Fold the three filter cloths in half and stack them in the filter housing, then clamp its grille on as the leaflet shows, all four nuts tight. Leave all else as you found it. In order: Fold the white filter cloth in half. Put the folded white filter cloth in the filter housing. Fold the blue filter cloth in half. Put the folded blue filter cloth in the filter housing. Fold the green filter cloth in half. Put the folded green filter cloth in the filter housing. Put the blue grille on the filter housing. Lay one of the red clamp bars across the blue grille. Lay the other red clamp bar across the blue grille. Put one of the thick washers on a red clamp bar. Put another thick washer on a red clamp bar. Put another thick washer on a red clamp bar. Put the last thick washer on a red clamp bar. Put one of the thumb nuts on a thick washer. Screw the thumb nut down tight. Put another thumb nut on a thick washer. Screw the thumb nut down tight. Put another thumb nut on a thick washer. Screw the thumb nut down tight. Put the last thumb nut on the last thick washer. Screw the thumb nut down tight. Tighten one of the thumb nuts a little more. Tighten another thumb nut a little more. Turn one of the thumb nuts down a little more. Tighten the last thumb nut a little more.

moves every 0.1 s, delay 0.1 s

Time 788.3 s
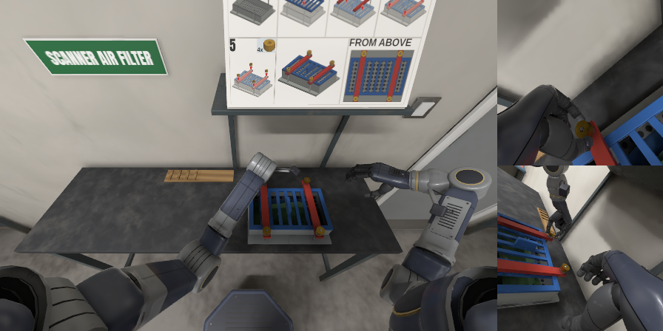C549 R592631338469593521424462552064t515507624i521586626m504587625r488587622l472589609e589627263 L513651360500600500492500400011t513472625i518436625m507456569r490459562l478460556e466629276 E500549

Lt495486498i505513497
Lt496485498i503513497
Lt499485498i502513497
Lt501486498i500513497
Lt496498500i503502500
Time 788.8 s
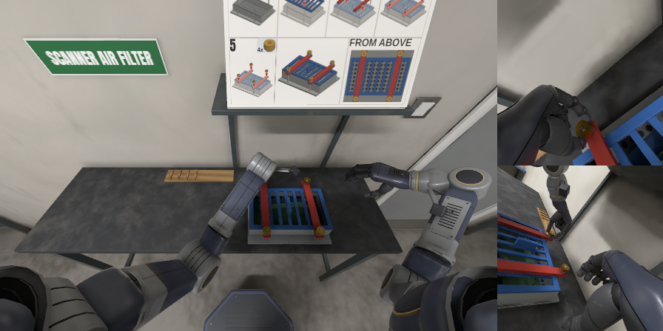C549 R592631338469593521424462552064t515507624i521586626m504587625r488587622l472589609e589627263 L513651360500600500492500400004t503468625i528441626m507456569r490459562l478460556e466629276 E500549

Lt495501500i504498500
Lt497502500
L499500499t503505500i498494500
Lt510507500i490492500
Lt516507500i485493500
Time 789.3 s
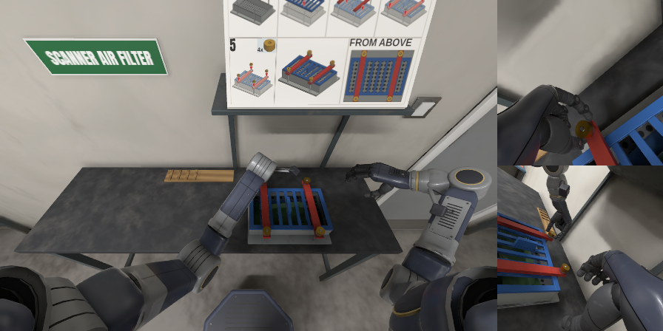C549 R592631338469593521424462552064t515507624i521586626m504587625r488587622l472589609e589627263 L513651360500600500492500400009t501470625i530437626m507456569r490459562l478460556e466629276 E500549

Lt514504499i487497499
Lt508498499i493503499
Lt503492498i499509498
Lt501488498i502512498
Lt498489498i502512498
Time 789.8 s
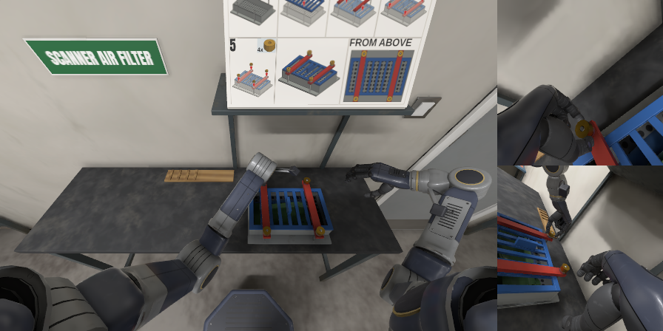C549 R592631338469593521424462552064t515507624i521586626m504587625r488587622l472589609e589627263 L513651360500600500492500400012t516473624i515435625m507456568r490459562l478460556e466629276 E500549

hold
Lt497489498i502511497
Lt496488498i504511497
Lt495487498i505512497
Lt495486498i505513497
Lt497485497i504513496
